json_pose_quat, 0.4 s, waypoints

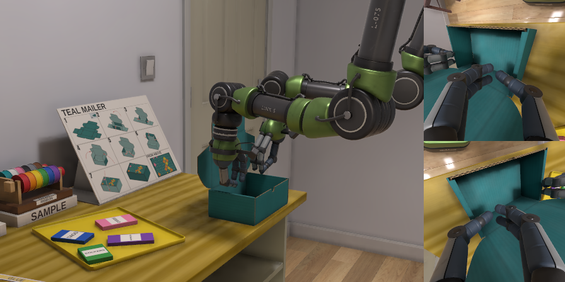R 518 -42 107, 7 49 -87, 6 87 49, 3, tips 0 -11 146, 12 9 147, -12 9 147. L 500 112 107, 12 -56 -82, -4 82 -57, 3, tips 0 11 144, 12 -10 146, -12 -10 146. Base. Camera -248 1217 478, 59 -78 -20, -80 -60 1
{"right": {"position": [0.518, -0.042, 0.107], "rotation": [0.026, 0.036, 0.966, 0.254], "gripper": 0.003, "thumb": [0.000, -0.011, 0.146], "index": [0.012, 0.009, 0.147], "middle": [-0.012, 0.009, 0.147]}, "left": {"position": [0.500, 0.112, 0.107], "rotation": [0.052, -0.037, 0.952, -0.299], "gripper": 0.003, "thumb": [0.000, 0.011, 0.144], "index": [0.012, -0.010, 0.146], "middle": [-0.012, -0.010, 0.146]}, "base": [0.000, 0.000, 0.000]}

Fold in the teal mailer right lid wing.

{"right": {"position": [0.519, -0.058, 0.105], "rotation": [0.014, -0.056, 0.955, 0.292], "gripper": 0.004, "index": [0.012, 0.010, 0.147], "middle": [-0.012, 0.010, 0.147]}, "left": {"position": [0.500, 0.111, 0.106], "gripper": 0.000, "thumb": [0.000, -0.001, 0.139], "index": [0.012, 0.000, 0.142], "middle": [-0.012, 0.000, 0.142]}, "base": [0.000, 0.000, 0.001]}
